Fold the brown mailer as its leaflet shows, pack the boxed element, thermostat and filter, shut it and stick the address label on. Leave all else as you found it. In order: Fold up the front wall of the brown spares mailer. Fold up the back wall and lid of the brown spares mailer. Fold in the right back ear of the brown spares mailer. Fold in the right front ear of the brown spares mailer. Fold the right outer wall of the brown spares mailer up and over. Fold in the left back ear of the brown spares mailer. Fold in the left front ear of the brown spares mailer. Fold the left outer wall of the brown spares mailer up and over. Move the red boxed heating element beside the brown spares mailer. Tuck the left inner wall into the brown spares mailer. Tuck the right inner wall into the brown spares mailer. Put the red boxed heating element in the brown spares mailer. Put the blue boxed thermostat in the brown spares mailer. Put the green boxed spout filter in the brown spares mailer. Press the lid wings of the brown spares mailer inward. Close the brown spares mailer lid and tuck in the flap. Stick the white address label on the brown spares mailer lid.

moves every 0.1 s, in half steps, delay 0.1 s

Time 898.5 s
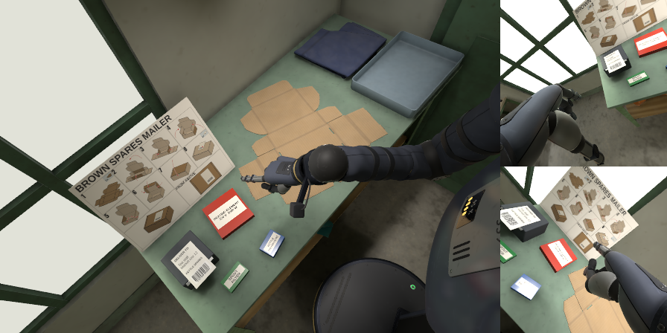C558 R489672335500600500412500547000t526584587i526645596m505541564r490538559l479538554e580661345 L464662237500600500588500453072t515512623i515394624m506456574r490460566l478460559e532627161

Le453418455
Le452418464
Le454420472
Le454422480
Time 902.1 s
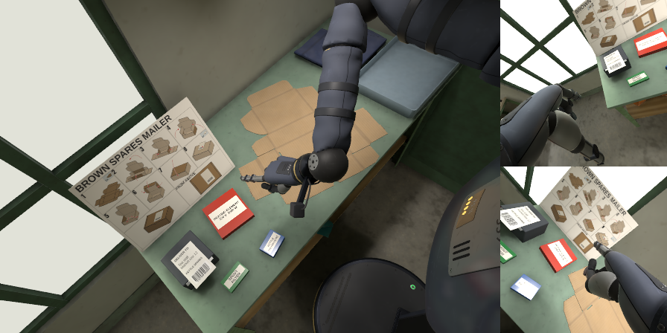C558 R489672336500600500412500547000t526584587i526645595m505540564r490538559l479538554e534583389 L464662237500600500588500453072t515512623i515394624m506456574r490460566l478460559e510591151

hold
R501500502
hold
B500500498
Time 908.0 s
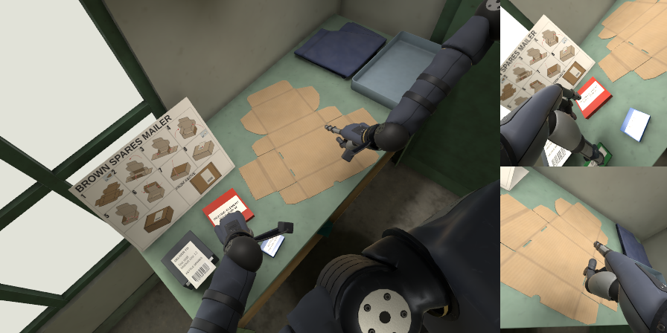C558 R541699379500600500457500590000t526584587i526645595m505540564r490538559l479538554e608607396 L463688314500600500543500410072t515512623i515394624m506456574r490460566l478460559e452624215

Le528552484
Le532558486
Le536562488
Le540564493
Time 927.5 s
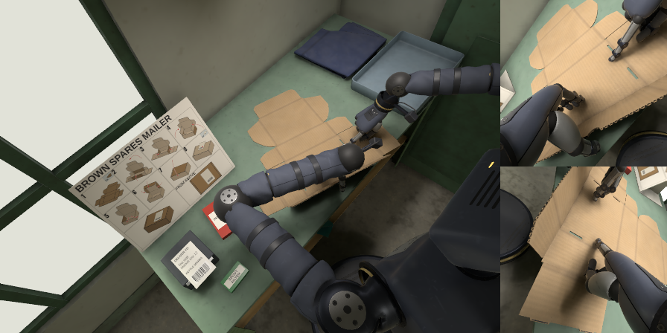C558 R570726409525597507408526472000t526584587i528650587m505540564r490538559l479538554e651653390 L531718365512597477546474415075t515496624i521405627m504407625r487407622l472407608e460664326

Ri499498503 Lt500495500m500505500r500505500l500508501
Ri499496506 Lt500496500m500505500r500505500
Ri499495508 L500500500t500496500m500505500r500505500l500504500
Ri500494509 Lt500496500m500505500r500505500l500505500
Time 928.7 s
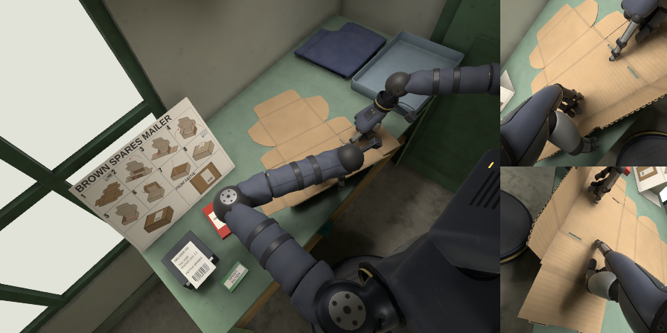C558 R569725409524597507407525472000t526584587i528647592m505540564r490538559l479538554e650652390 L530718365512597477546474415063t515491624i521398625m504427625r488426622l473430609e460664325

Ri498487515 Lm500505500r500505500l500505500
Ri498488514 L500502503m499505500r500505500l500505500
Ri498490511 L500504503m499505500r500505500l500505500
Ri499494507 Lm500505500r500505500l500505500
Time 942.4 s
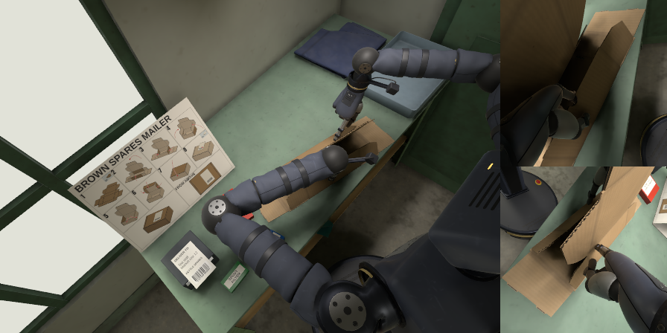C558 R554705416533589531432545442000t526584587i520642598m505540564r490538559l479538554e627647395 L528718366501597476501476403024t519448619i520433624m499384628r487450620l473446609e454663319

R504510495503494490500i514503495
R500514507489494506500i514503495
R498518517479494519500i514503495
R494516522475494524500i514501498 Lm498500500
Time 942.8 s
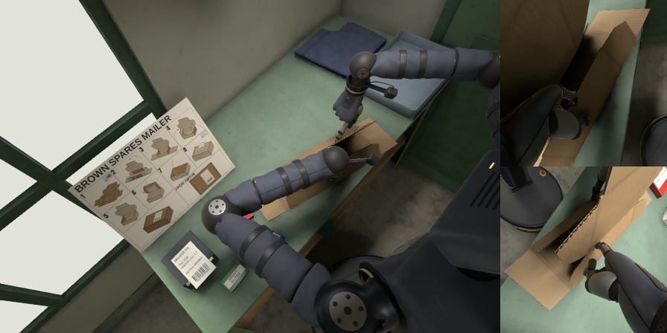C558 R554705416535588531432547443000t526584587i524643596m505540564r490538559l479538554e627647395 L528718366500597476500476403024t519448619i520434624m500384628r487450621l473446609e454663319

R494512525474496525500i513497503 Lt499490495m498499500
R491514527473496528500i511494507
R487518530475498529500i505494507
R484522532475500529500i496495506
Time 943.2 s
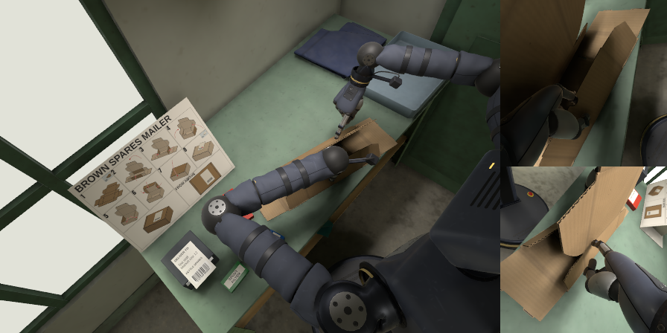C558 R552708421516598514426521436000t526584587i536641599m505540564r490538559l479538554e629656396 L528718366500597476500476403024t519448619i520434624m500384628r487450621l473446609e454663319

R480526533475500529500i487500502
R480526533475500529500i486504496
R479526531476502528500i487508490
R479528529479510526500i491508488e474538499
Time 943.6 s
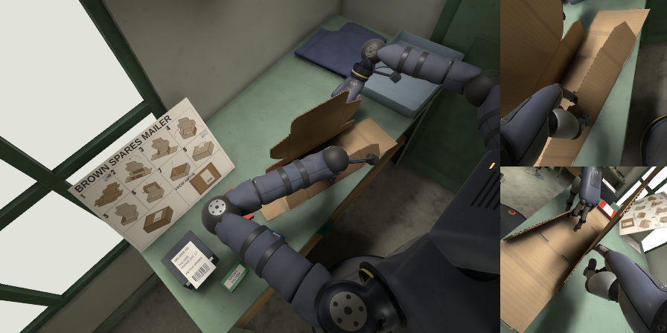C558 R548713426494600495424493435000t526584587i521641600m505540564r490538559l479538554e624665396 L528718366500597476500476403024t519448619i520434624m500384628r487450621l473446609e454663319

R479532526481516525500i500506491e483532498
R481534525484518525500i509501498e489536496
R480536523487522522500i510497504
R480538520487524520500i506496506
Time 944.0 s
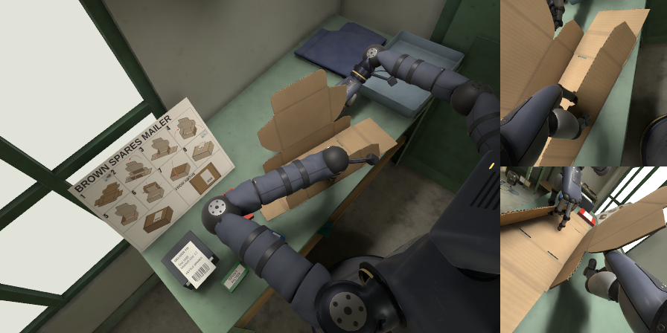C558 R542719431475595484421470447000t526584587i523647591m505540564r490538559l479538554e621673395 L528718366500597476500476403024t519448619i520434624m500384628r487450621l473446609e454663319

R485536519491526514500i502497505
R499532526500524503500
R516522531506520488500
R531510534510512477500
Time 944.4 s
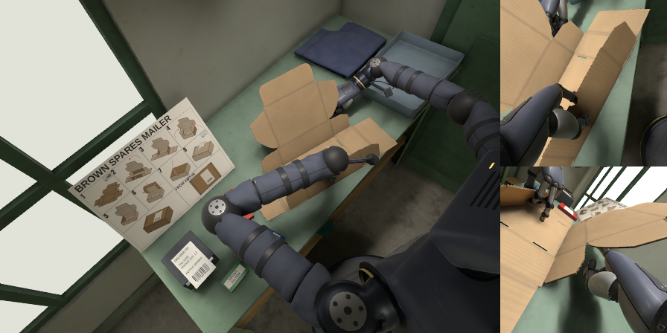C558 R541726435467593486415464463000t526584587i526644596m505540564r490538559l479538554e623677394 L528718366500597476500476403024t519448619i520434624m500384628r487450621l473446609e454663319

R540498533513506470500
R544494532513502468500
R539494528511502472500
R523496517507502482500
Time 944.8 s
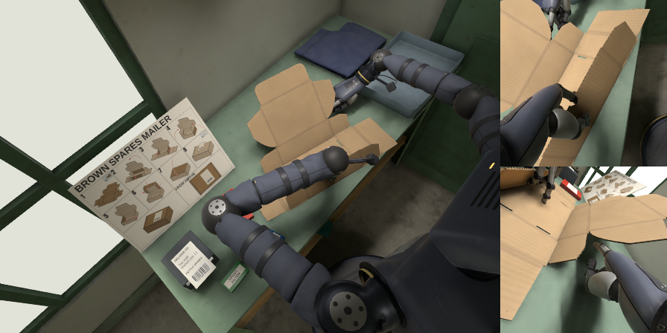C558 R550726442486599495408486464000t526584587i526644597m505540564r490538559l479538554e624671395 L528718366500597476500476403024t519448619i520434624m500384628r487450621l473446609e454663319

hold
hold
R498502504
hold
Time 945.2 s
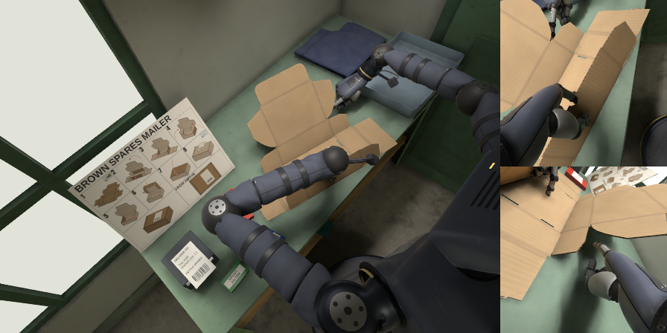C558 R552725444491600497407491465000t526584587i526644597m505540564r490538559l479538554e624670395 L528718366500597476500476403024t519448619i520434624m500384628r487450621l473446609e454663319

Lt497515506i501507501m500501500r502506496l504505497
Lt495532508i502511499m499500500r502512493l505507496
Lt493538507i501509498m500499500l504506496
Lt494533501m500499500l502505496
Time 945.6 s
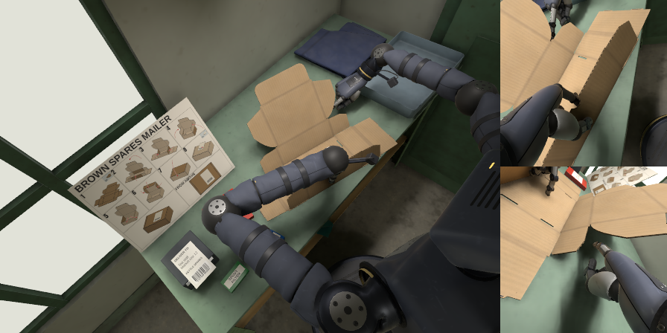C558 R552725444491600497407491465000t526584587i526644597m505540564r490538559l479538554e624670395 L528718366501597476500476403035t517463625i521440624m500385628r488456617l476451606e454663319

Lt497518499i500501500l502503497
Lt501495499l503502497
Lt504476499l503502497
Lt506468497l502502497
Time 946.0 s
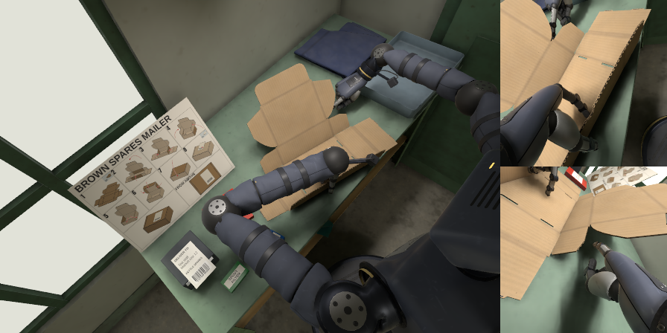C558 R552725444491600497407491465000t526584587i526644597m505540564r490538559l479538554e624670395 L528718366500597477501477403058t513487626i521444623m500385628r489461614l478457601e454663319

Lt506469495l502502497
Lt506470491l502502496
Lt505473490
Lt503482493i500504499m500502501l501501497
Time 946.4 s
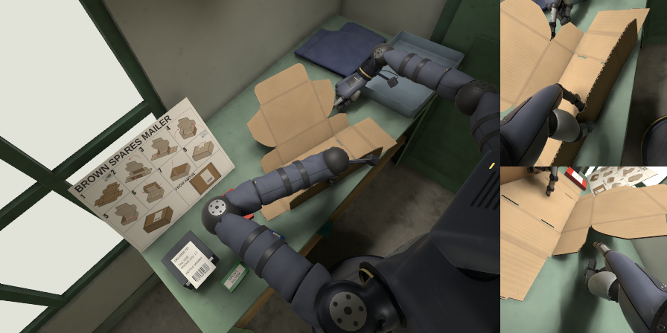C558 R552725444491600497407491465000t526584587i526644597m505540564r490538559l479538554e624670395 L528718365500597477501477403032t519459624i522442624m500382627r489461614l479460596e454663319

Lt501490495i500507498m500504501r501503497
R506502501
R522504496500500497500e526492498
R539504488502500493500e545488496 Lt497509502r500503498
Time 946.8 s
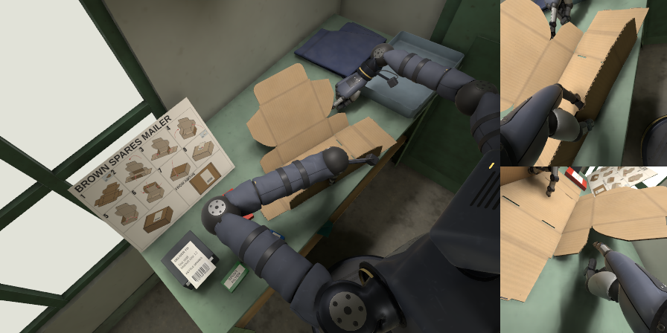C558 R553725444492600497407491465000t526584587i526644597m505540564r490538559l479538554e626669395 L528718366500597477501477403032t520461624i522444623m501383627r490462612l480461594e454663319

R548504486502500493500e552490493 Lt495515503r500504497
R548506486502500493500e551492491 Lt494517502i500505499m500502501r501504496
R546504488501502492500e545488493 Lt495512501
R543500485500502493500 Lt498501500m501502501
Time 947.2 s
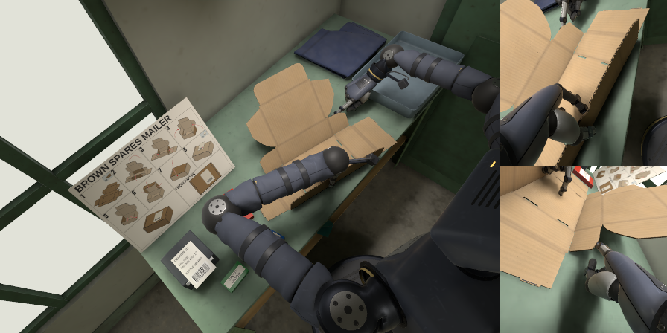C558 R562726441496600500406496465000t526584587i526644597m505540564r490538559l479538554e635668394 L528718366500597477501477403044t516474626i522448622m500384627r490466609l480461594e454663319

R536492475500504497500i501500500 Lt501488498i500505499m500502501
R526484465500506497500i502499500
R517480459499508498500 Lt502490499
R510478457500510500500i503500499 Lt502488498i499505498
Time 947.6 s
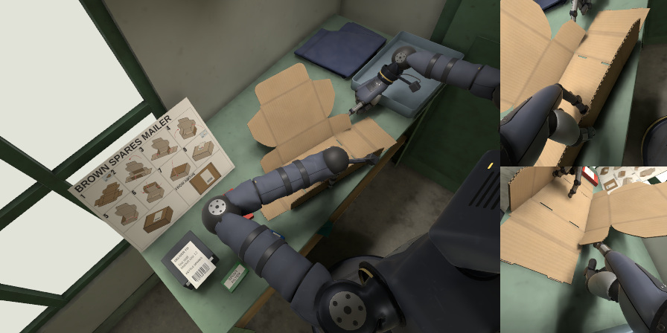C558 R570724435500600500405500469000t526584587i527642598m505540564r490538559l479538554e649664390 L528718366500597477501477403039t515471625i523449623m501384627r491467608l480461594e454663319

R503480455500510500500i502502498 Lt503485497
R496482452498512501500i501501499 Lt504483496
R489486453498512501500i499499502 Lt504482495
R483490455500512500500i498498503e520486490 Lt503482495
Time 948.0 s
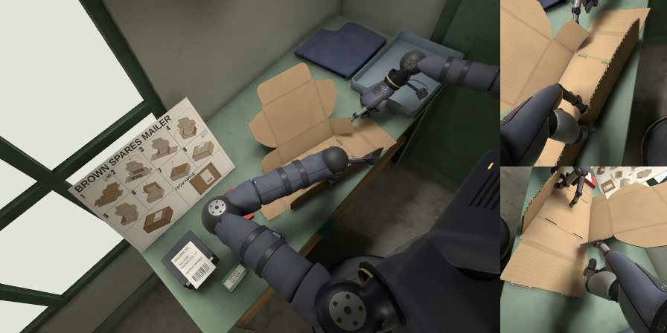C558 R571720426500600500403500476000t526584587i528643597m505540564r490538559l479538554e655662387 L528718366500597477501477403036t517467625i523448623m501384627r491467608l480461594e454663319

R479496456500514500500i498498503e515484493 Lt503482494
R476500458498514501500i500501500
R474506459498514501500i502504495
R469512463500512500500i504507491
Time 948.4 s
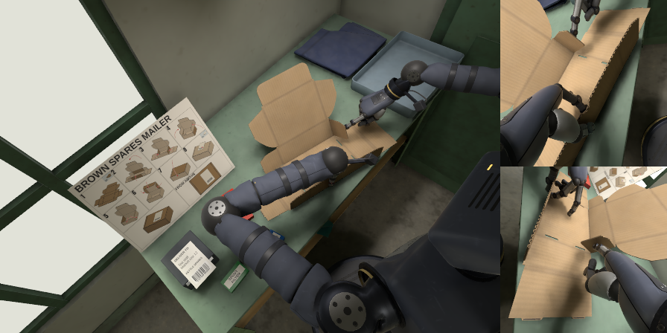C558 R566719415500600500401500488000t526584587i525641600m505540564r490538559l479538554e659660385 L527718366501597476501476403035t519465625i523447624m502383627r491467608l480461594e454663319

R464518469500512500500i506508489
R459522479500510500500i506506491
R457526490500510500500i503502497
R466522498500508500500i498496505
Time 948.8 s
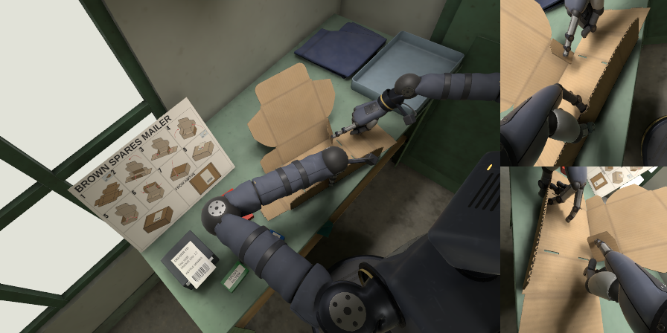C558 R558722409500600500400500496000t526584587i531649589m505540564r490538559l479538554e655660388 L527718366500597476501476403035t519465625i523447624m502383627r491467608l480461594e454663319

R505502506500502500500i494489513
R542482513500496500500i491487514
R561476521500496500500i491489511e545490476
R561482524i494495505e539488478
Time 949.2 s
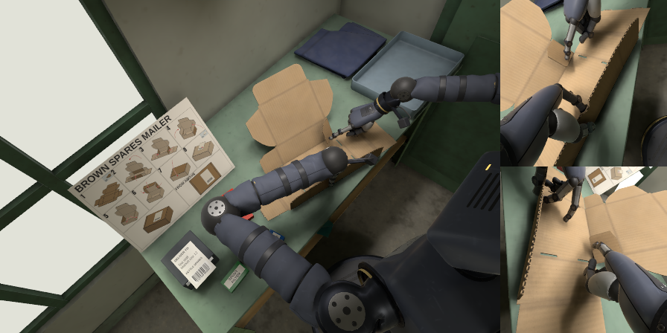C558 R561722410500600500400500497000t526584587i524637603m505540564r490538559l479538554e659660385 L527718366500597477501477403035t519465625i523447624m502383627r491467608l480461594e454663319

R562496516499498496500i502505496e537494477
R562508503500498493500i506508492
R562512493500500490500i506507493
R566512488500502490500
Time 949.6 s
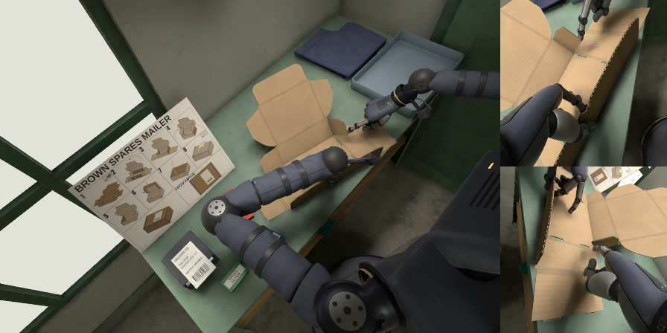C558 R573721413502600500400502496000t526584587i524640601m505540564r490538559l479538554e665659381 L528718366501597477501477403035t519465625i523447624m501383627r491467608l480461594e454663319

R575510480500502493500
R583506470499504498500i500501499
R581504458500506500500
R573504447499508498500
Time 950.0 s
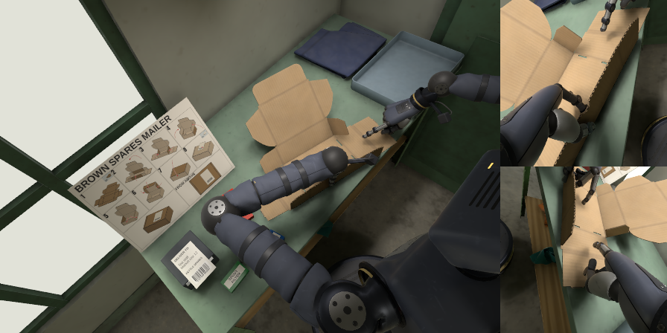C558 R591722407506600501400506499000t526584587i527643597m505540564r490538559l479538554e681660368 L528718366501597476501476403035t519465625i523447624m501383627r491467608l480461594e454663319

R558504434499510498500
R537504424500510500500
R498508428500506500500
R466510448497502500500
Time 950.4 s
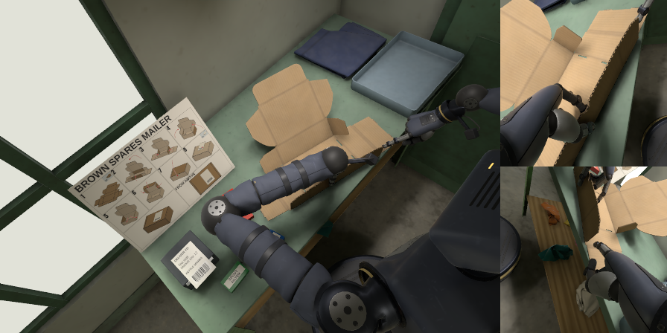C558 R602723392507600501400507506000t526584587i526644597m505540564r490538559l479538554e690660354 L528718366500597476501476403035t519465625i523447624m501383627r491467608l480461594e454663319

R458508491497498500500
R466504528499494498500
R468500544500490500500
R467500545498488501500e463496551
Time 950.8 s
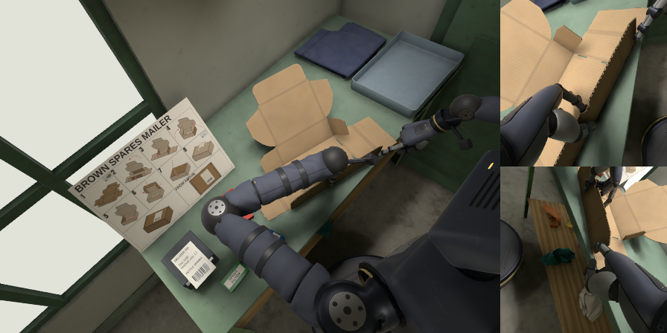C558 R594724391507600500400507503000t526584587i527643597m505540564r490538559l479538554e684660363 L528718366500597476501476403035t519465625i523447624m501383627r491467608l480461594e454663319

R464500542500484500500
R462500539500482500500
R459502536500478500500i498501498
R457502533500476500500i497501498 Lt498503500r500502498
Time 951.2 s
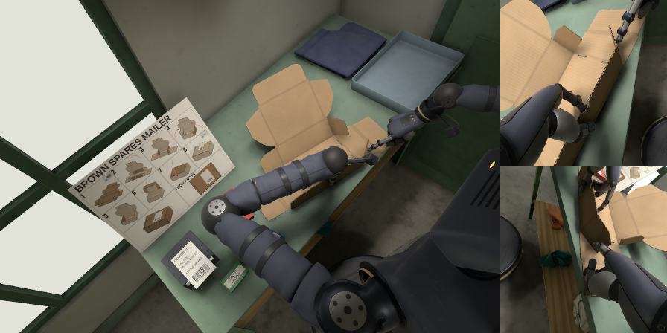C558 R586724399507600500401507490000t526584587i527643597m505540564r490538559l479538554e675660373 L528718366500597477501476403034t519465625i523447624m501383627r491467608l480461594e454663319

R452502526500474500500 Lt497504500r501503497
R449500519500474500500i498502498e446498544 Lt497505500r501504496
R447500510500474500500i500501500 Lt497501499i499505498m500501500
R447500503500472500500i501499502 Lt498497499
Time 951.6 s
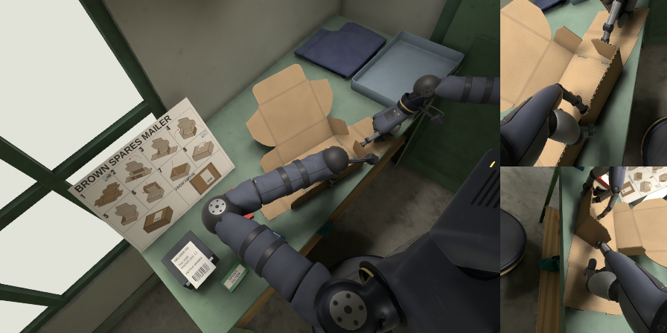C558 R576724404507600502405507471000t526584587i525644596m505540564r490538559l479538554e664660383 L528718366500597477501477403039t518471625i523449623m500385628r492470605l480461594e454663319

R448502492500472500500i503499502 Lt498492499
R453500481500474500500i504498502
R461500469500478500500i505499500 Lt498496500
R473500468501484502500i504501497 Lt499494499r500503497
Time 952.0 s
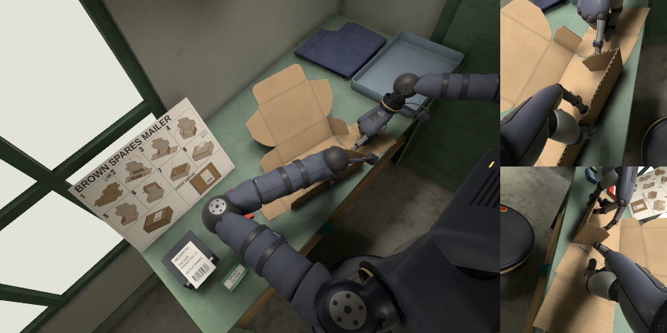C558 R565724402506600503412507452000t526584587i527642599m505540564r490538559l479538554e654662388 L528718366500597477501477403037t517469625i523449623m501385627r492471604l480461594e454663319

R498502494500496500500i502503495 Lt499490498r501504495
R523500523500508500500i499504494e517494492 Lt500486496r501505494
R537500532500516500500i496504495e528490487 Lt500485496
R542500526500520500500i493499502
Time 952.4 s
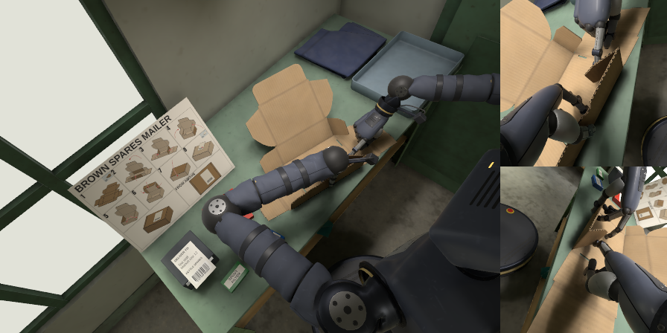C558 R567724402506600503413507452000t526584587i529645594m505540564r490538559l479538554e656661387 L528718366500597477501477403036t518468625i523449623m501384627r492470604l480461594e454663319

R546500518500520500500i493495507 Lt500485496
R552500508500522500500i499497505
R562496496502530499500i503500501
R572492483500536497500i504501498
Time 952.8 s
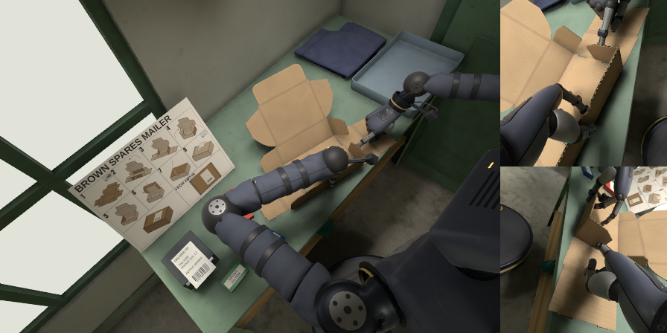C558 R577724405506600502406507467000t526584587i523642598m505540564r490538559l479538554e668660380 L528718366500597477501477403036t518468625i523449623m501384627r492470604l480461594e454663319

R572492466500538497500i503501499
R562496453500538497500
R552502440499534496500
R544504432498532497500
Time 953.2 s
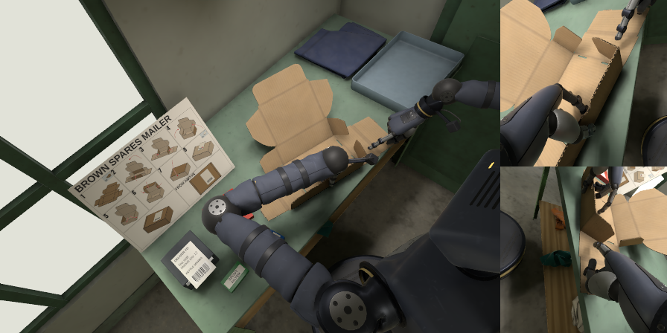C558 R592723397509600501401509495000t526584587i527644597m505540564r490538559l479538554e683660365 L528718366500597476501476403036t518468625i523449623m501384627r492470604l480461594e454663319

R540506430499532498500
R537506437499528498500
R521502461499516498500
R506500488
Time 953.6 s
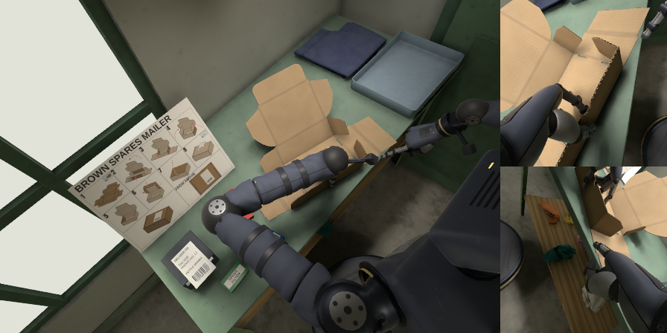C558 R600724382510599498402510516000t526584587i527644597m505540564r490538559l479538554e691659351 L528718366500597476501476403036t518468625i523449623m501384627r492470604l480461594e454663319

hold
R500502503500500500500
hold
hold
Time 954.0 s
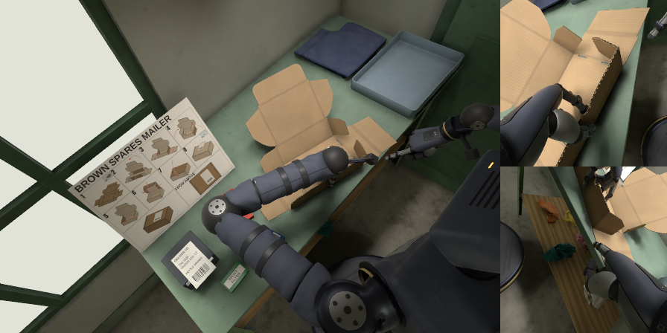C558 R600724382510599498402510517000t526584587i527644597m505540564r490538559l479538554e691659351 L528718366500597476501476403036t518467625i523449623m501384627r492470604l480461594e454663319

R494514502500510500500 L496498501485500494500
R491524502500516500500 L493484508477500490500
R493520500500512500500 L491474512473498488500
L491472512470498487500t497499500i499506498
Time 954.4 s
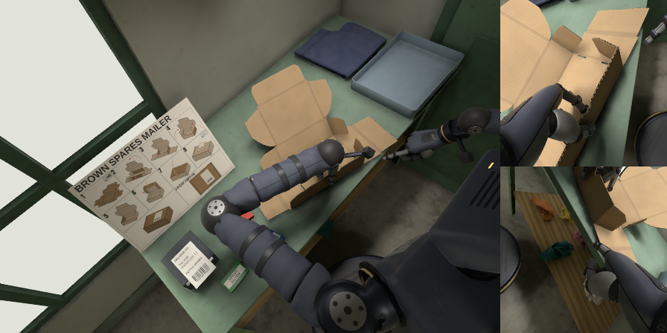C558 R599727382510599498404510524000t526584587i527644597m505540564r490538559l479538554e691660352 L527715367506594467499467406036t519467625i523448623m501384627r492470604l480461594e454662319

L491470512470500487500t497498499
R498500504 L491472512473500488500t497496498i499507498
R491502517 L495484506481500492500t497495498m499500500
R481502532500500503500 Lt497492497r501503496
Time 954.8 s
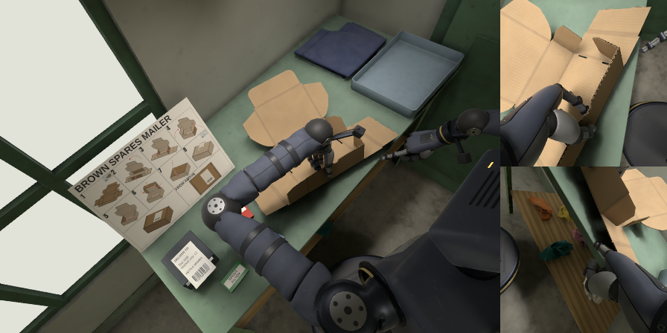C558 R598728384510599498404510525000t526584587i527644597m505540564r490538559l479538554e690660354 L526709369513588454496454411037t518470625i524450624m501386628r492472602l480461594e455660320

R476504538501500504500 Lt497489496m499498499r501502497l501500500
R478504537501500504500 L500504497497500500500
R487504525 L504516492505500504500
R494504512 L506528488513500510500
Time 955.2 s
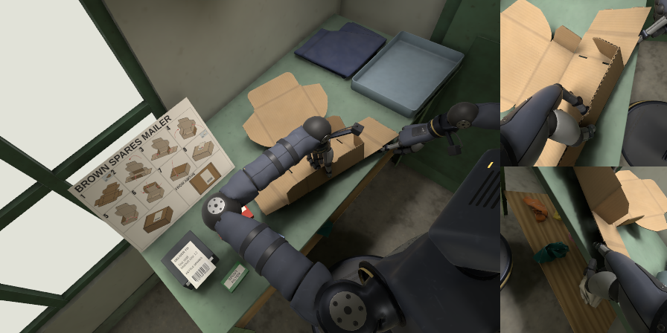C558 R594728391507600498403508525000t526584587i527644597m505540564r490538559l479538554e686661360 L526710369512589456497456410037t518470624i524451624m501386627r492472601l480462593e454661319

Ri499500499 L506536485517500512500
R500502503i499503496 L505538484517500512500e498504497
R498502504500502497500i498504494 L505540484517500512500e499506498
R496502505500500500500 L506540485516502511500r501503496e505510504
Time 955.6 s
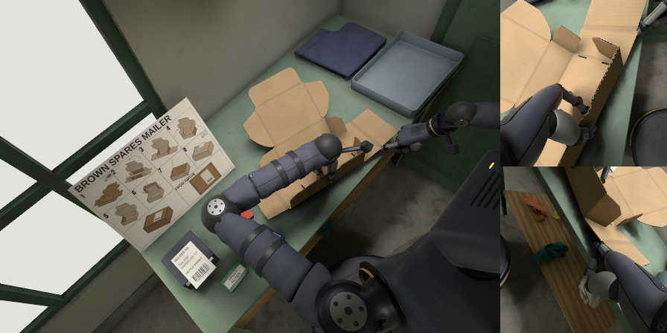C558 R594729391508600498403508525000t526584587i527645595m505540564r490538559l479538554e686660361 L527716367503596471501471404037t519470624i524450624m501385627r493473601l480462593e454661319

R488498511502490516500i497501497 L504530489508502507500
R482494519505482529500i497500499 L501516492i498507497m501501500
R478490527505476536500i497500500 Li498506498m502502501r500502498
R475494529504470535500i498498504 Lt495491498
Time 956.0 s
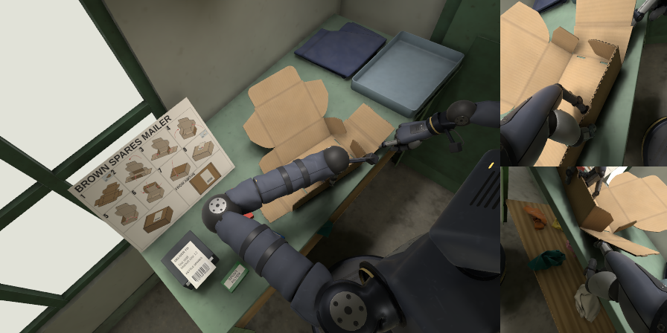C558 R591729394495600500401495515000t526584587i525644595m505540564r490538559l479538554e686661360 L528718366500597476502476403037t520469624i525449624m500384626r493474599l480462593e454662319

R469496529501468532500i500495507
R463498523497466530500i503495507e472508539
R459500521497466530500i506499501e462510546
R456502518496464528500i507506493
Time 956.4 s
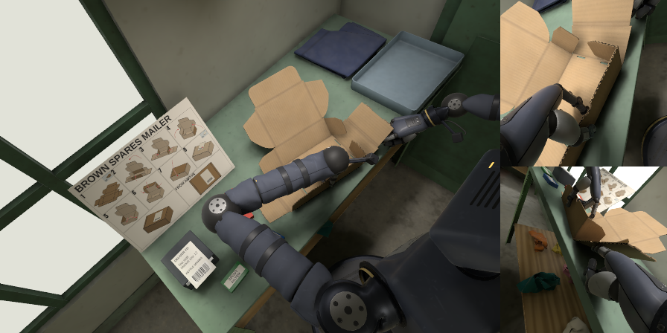C558 R584728400472596496404472491000t526584587i525637605m505540564r490538559l479538554e683662365 L528718366500597476502476403037t519470624i524450624m500385627r492474599l480462593e454662319

R455504517496462528500i506509490
R455504514495466526500i503510489e448542544
R470502510496480518500i498508489e468532524
Ri493505492e489518506
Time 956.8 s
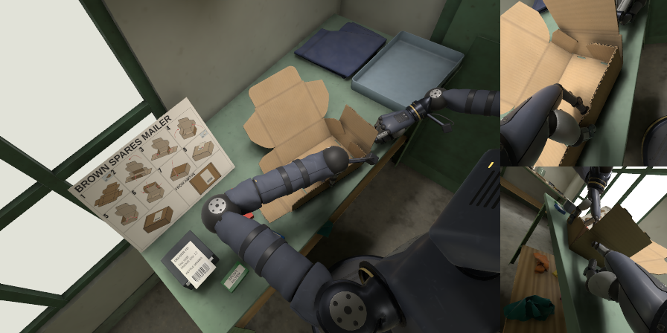C558 R574729403457589485416454470000t526584587i531644597m505540564r490538559l479538554e673668375 L528718366500597477502477403037t519470624i524450624m500385627r492474599l480462593e454662319

Ri490505492
R500500497500500500500i491505492
Ri495505492
R498498501t496484518i496485515m501503510r500502505l500501505
